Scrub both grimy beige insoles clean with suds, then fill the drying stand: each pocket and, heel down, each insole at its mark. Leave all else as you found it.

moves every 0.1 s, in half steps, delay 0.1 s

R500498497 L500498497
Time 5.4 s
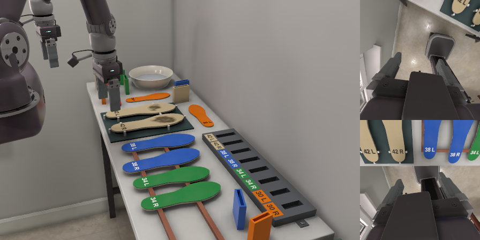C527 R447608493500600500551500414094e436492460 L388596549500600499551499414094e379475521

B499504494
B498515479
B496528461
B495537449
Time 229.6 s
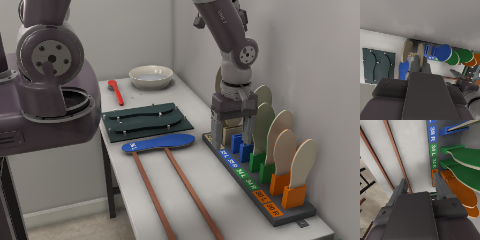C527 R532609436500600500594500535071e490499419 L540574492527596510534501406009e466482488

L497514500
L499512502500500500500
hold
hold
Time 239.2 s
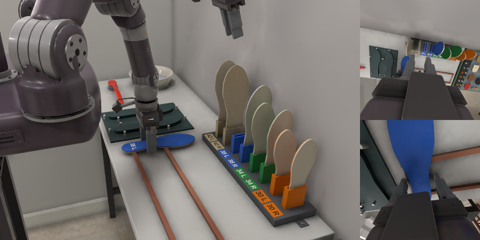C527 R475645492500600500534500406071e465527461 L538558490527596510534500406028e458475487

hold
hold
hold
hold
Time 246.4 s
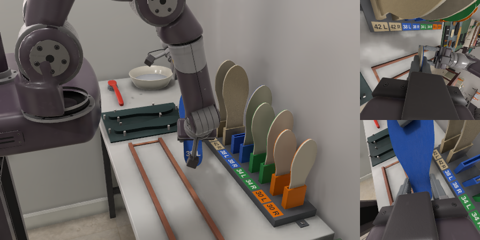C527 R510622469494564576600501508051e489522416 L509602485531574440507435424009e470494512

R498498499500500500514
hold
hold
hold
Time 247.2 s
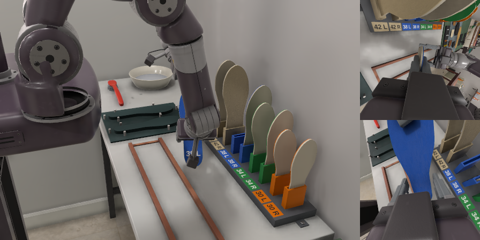C527 R510622469494564576600501508065e489521416 L509602485531574440507435424009e470494512

R495468461481500498500 L507492500507498500500
R491472466471498498500 L518484499513494503500
R489474469464498498500 L534466488520490503500
R489474471462500496500 L545448477528490503500
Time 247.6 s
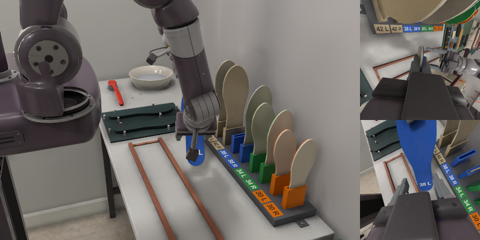C527 R509617461495573568600500508065e486512413 L511601485531577444509439422009e470492510

R490474470464500498500 L550438471532490504500
R490474467464500498500 L553436470534488506500
R490474467464500498500 L555436471532488504500
R490472470462500496500 L556436473532488504500
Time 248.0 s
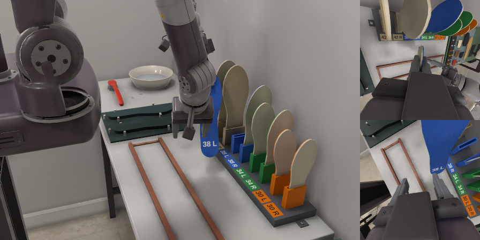C527 R507612455496588547600500507065e481499416 L522590480531588464517458411009e464481496

R489472471462500496500 L557442478531486506500
R489472471464498498500 L560452488531486506500
R489472471464498498500 L565474507531486506500
R488474473466500499500 L570492524531488506500
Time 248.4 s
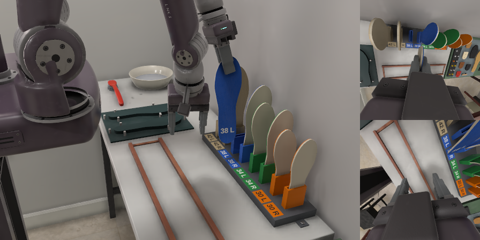C527 R505606448498597523600500507065e481487422 L535578475529595487526480406009e463480486

R490478480473500499500 L561502529526490505500
R492484484478500499500 L542504524520492503500
R493490490 L519502515512494501500
hold
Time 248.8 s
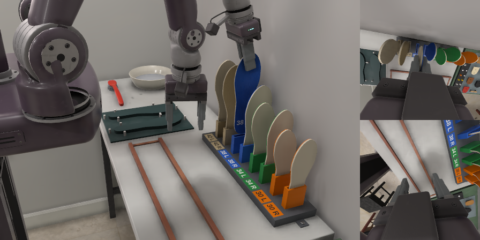C527 R503602443499600502600501507065e483480428 L548577480525597507533499406009e472488483

hold
hold
hold
hold
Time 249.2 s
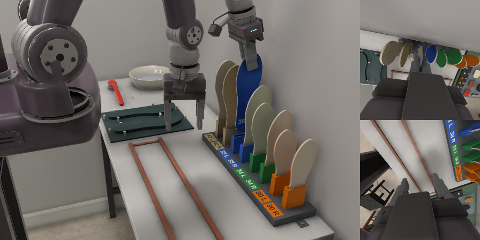C527 R503601443500600500600500507065e482480428 L548577481525596510535500406009e473489482

hold
R497498500
hold
hold
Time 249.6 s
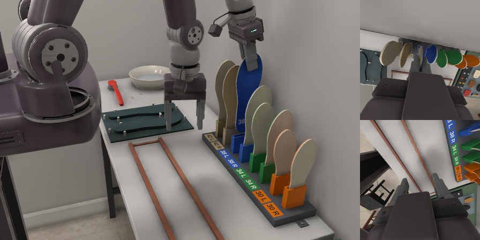C527 R503601443500600500600500507065e482480428 L548578481525596509535500406009e473489482

R499500502 L498504499500502500500
L497512500
L497516500
R497498500 L499518502
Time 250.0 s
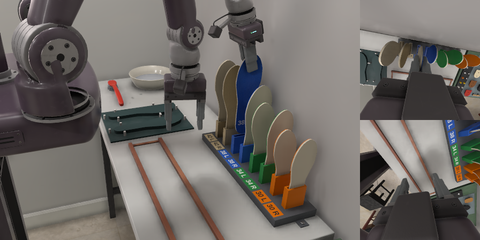C527 R503602443500600500600500507065e482480428 L548579481525596509534500406009e473490482

L497516500
L497514500
L498508499
hold
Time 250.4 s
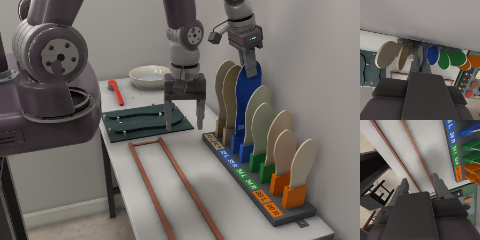C527 R503601443500600500600500507065e482480428 L548583481525596509534500406009e474491482

L497498500
hold
hold
hold
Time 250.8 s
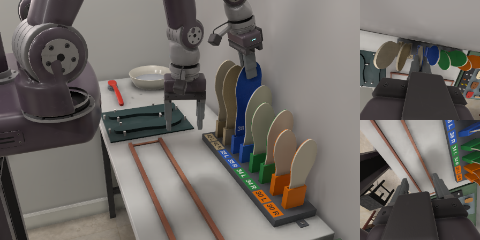C527 R503601443500600500600500507065e482480428 L548583481525596509534500406009e475492482

L497516500
L498534499
L498546499
L497546500
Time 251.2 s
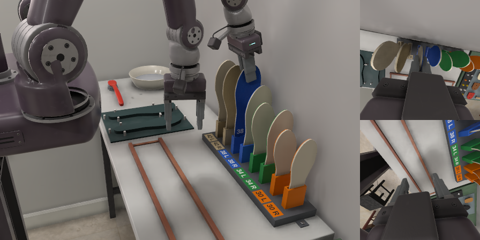C527 R503601443500600500600500507065e482480428 L548587481524597509534500406009e476493482

L497538500
L497526500
L497516500
L497508500
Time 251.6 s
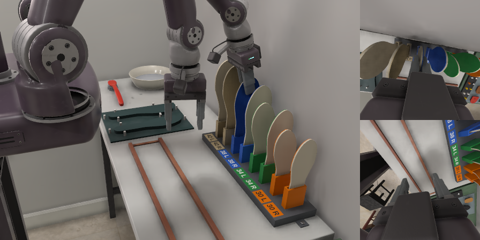C527 R503602443500600500600500507065e482480428 L548595481524597509534501406009e479498482

L498502499
hold
hold
hold
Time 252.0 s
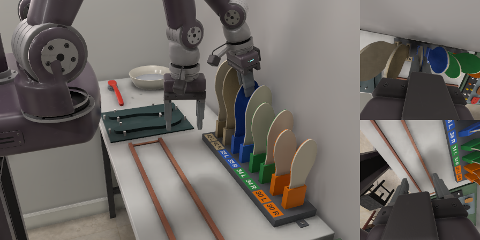C527 R503601443500600500600500507065e482480428 L548596481525596509534500406009e479498481

L499500502500500500519
hold
hold
L497498500
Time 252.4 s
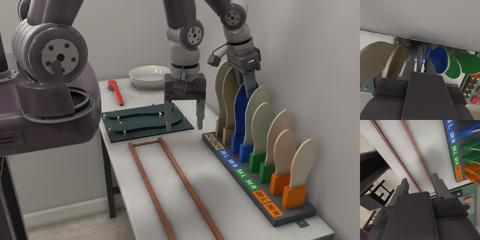C527 R503602443500600500600500507065e482480428 L549597481524597509534500406028e479498482

hold
hold
hold
hold
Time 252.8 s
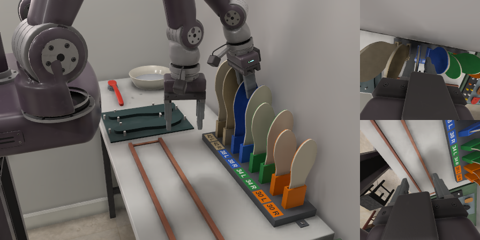C527 R503601443500600500600500507065e482480428 L548597481525596509534500406028e479498482

hold
hold
hold
L491476498
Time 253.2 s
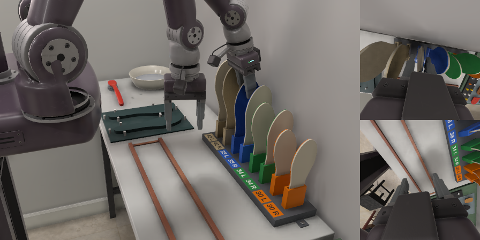C527 R503601443500600500600500507065e482480428 L548597481525596509534500406028e479498482

L485454496
L482434494
L479428494500500500522
L470436490
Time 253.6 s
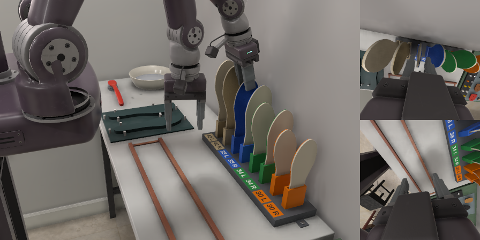C527 R503602443500600500600500507065e482480428 L546589480525596509534500406028e475493482

L455454486
L436476479
L416492471
L408500469
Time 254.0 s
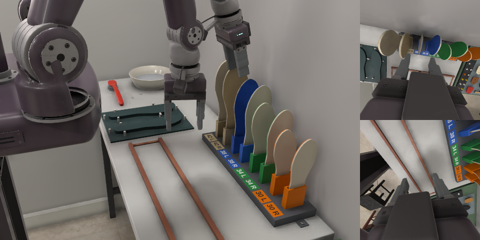C527 R503602443500600500600500507065e482480428 L538579477525596509534500406050e467483480

L410502469
L427502474
L446502481
L470500492
